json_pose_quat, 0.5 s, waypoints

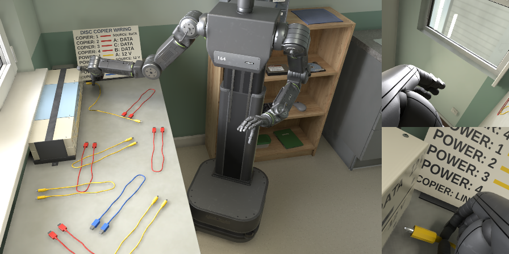R 56 -786 828, 10 -24 -97, -93 -36 -1, 0, tips 13 31 91, 16 42 91, 6 38 53, -8 36 47, -18 35 43. L 337 104 936, 82 -28 -49, -37 40 -84, 81, tips 13 10 103, 18 -89 104, 3 -90 105, -11 -90 102, -24 -88 86. Base. Camera 1383 248 1783, -74 -26 -62, -34 94 1
{"right": {"position": [0.056, -0.786, 0.828], "rotation": [0.071, 0.816, -0.563, 0.109], "gripper": 0.000, "thumb": [0.013, 0.031, 0.091], "index": [0.016, 0.042, 0.091], "middle": [0.006, 0.038, 0.053], "ring": [-0.008, 0.036, 0.047], "little": [-0.018, 0.035, 0.043]}, "left": {"position": [0.337, 0.104, 0.936], "rotation": [0.346, -0.406, 0.763, -0.365], "gripper": 0.081, "thumb": [0.013, 0.010, 0.103], "index": [0.018, -0.089, 0.104], "middle": [0.003, -0.090, 0.105], "ring": [-0.011, -0.090, 0.102], "little": [-0.024, -0.088, 0.086]}, "base": [0.000, 0.000, 0.000]}

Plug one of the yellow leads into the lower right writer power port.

{"right": {"position": [0.056, -0.788, 0.828], "rotation": [0.075, 0.811, -0.570, 0.107], "thumb": [0.016, 0.040, 0.087], "index": [0.018, 0.034, 0.086], "middle": [0.006, 0.038, 0.052], "ring": [-0.009, 0.036, 0.046], "little": [-0.018, 0.034, 0.043]}, "base": [0.000, 0.000, 0.001]}
